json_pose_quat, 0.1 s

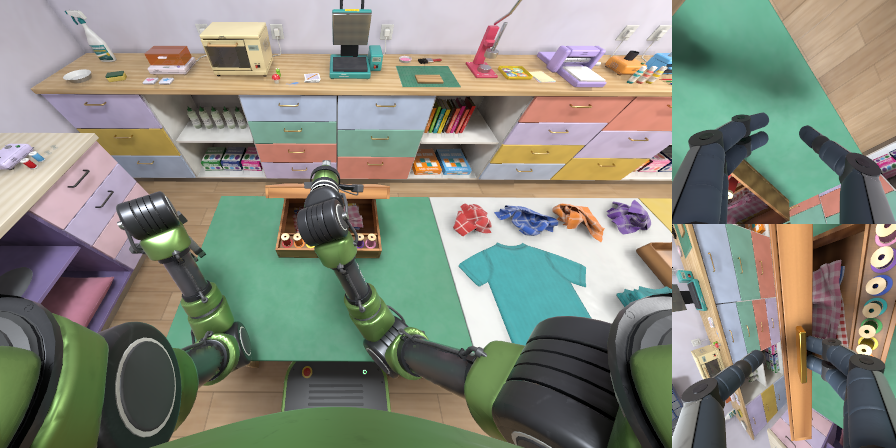R 550 24 1072, 68 0 -73, -73 0 -68, 43, tips 0 -31 145, 12 30 147, -12 30 147. L 414 403 962, 0 0 -100, 67 74 0, 33, tips 0 26 145, 12 -25 146, -12 -24 146. Base. Head 0 55. Camera 105 1 1533, 57 0 -82, 0 -100 0
{"right": {"position": [0.550, 0.024, 1.072], "rotation": [0.257, -0.659, 0.658, -0.258], "gripper": 0.043, "thumb": [0.000, -0.031, 0.145], "index": [0.012, 0.030, 0.147], "middle": [-0.012, 0.030, 0.147]}, "left": {"position": [0.414, 0.403, 0.962], "rotation": [0.000, 0.359, 0.933, 0.000], "gripper": 0.033, "thumb": [0.000, 0.026, 0.145], "index": [0.012, -0.025, 0.146], "middle": [-0.012, -0.024, 0.146]}, "base": [0.000, 0.000, 0.000], "head": [-0.002, 0.961]}

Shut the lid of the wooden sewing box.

{"right": {"position": [0.533, 0.024, 1.052], "rotation": [0.271, -0.654, 0.652, -0.273], "thumb": [0.000, -0.030, 0.145], "index": [0.012, 0.029, 0.147], "middle": [-0.012, 0.030, 0.146]}, "head": [-0.002, 0.960]}
